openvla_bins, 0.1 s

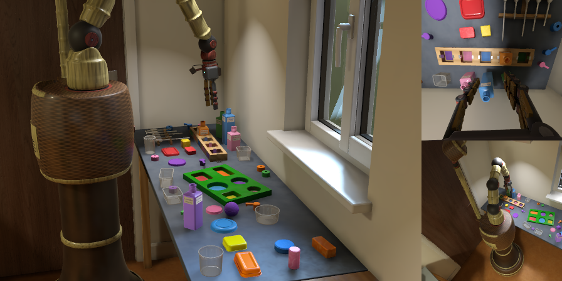R 10 -171 2591, 9 94 34, -30 -30 90, 63. Camera 1633, 0 -95 -32

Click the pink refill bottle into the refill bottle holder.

145 132 113 127 123 129 121
